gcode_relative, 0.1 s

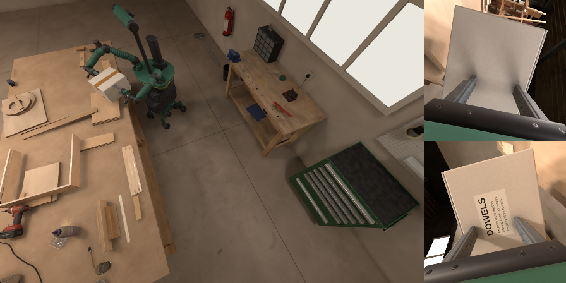R 558 -134 219, 5 100 -1, 0 -1 -100, 80. L 556 126 221, 5 -100 1, 1 1 100, 80. Base. Camera 1041 1620 1493, -39 -23 -89, -57 82 4

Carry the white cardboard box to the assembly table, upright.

T1 G91 G1 X0.0 Y0.0 Z0.0 A0.0 B0.0 C0.0 S80.0
T2 G91 G1 X0.0 Y0.0 Z0.0 A0.0 B0.0 C0.0 S80.0
M100 (base) -0.9 -2.0 -0.4
